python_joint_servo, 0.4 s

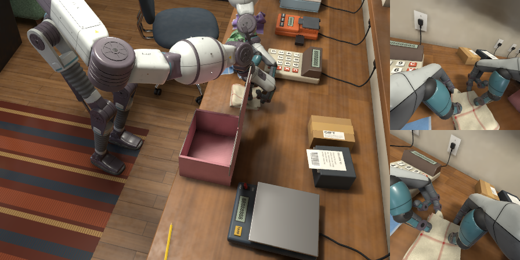R joints 93 29 -93 86 49 -53 62, 798 -1 781, -13 10 -99, 98 18 -11, 15, tips 21 33 153, 23 83 155, 8 55 92. L joints 110 38 -131 92 160 15 2, 779 72 782, 2 -73 -69, -98 -14 11, 16, tips 21 -33 153, 23 -84 155, 9 -55 92. Torso joints 477. Base. Camera 1004 -1024 1743, -28 60 -75, 91 42 0
right.servo_j([1.624, 0.507, -1.628, 1.493, 0.857, -0.919, 1.081])
right.gripper.move(0.015)
right.move_thumb(0.021, 0.033, 0.153)
right.move_index(0.023, 0.083, 0.155)
right.move_middle(0.008, 0.055, 0.092)
left.servo_j([1.923, 0.656, -2.295, 1.608, 2.795, 0.260, 0.041])
left.gripper.move(0.016)
left.move_thumb(0.021, -0.033, 0.153)
left.move_index(0.023, -0.084, 0.155)
left.move_middle(0.009, -0.055, 0.092)
torso.move(0.477)
base.move(0.000, 0.000, 0.000)

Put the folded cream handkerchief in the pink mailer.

right.servo_j([1.628, 0.499, -1.625, 1.476, 0.865, -0.915, 1.069])
right.gripper.move(0.016)
right.move_thumb(0.021, 0.032, 0.153)
right.move_index(0.023, 0.084, 0.155)
right.move_middle(0.008, 0.054, 0.093)
left.servo_j([1.940, 0.643, -2.315, 1.595, 2.755, 0.255, 0.099])
left.gripper.move(0.017)
left.move_thumb(0.022, -0.032, 0.153)
left.move_middle(0.009, -0.054, 0.093)
torso.move(0.476)
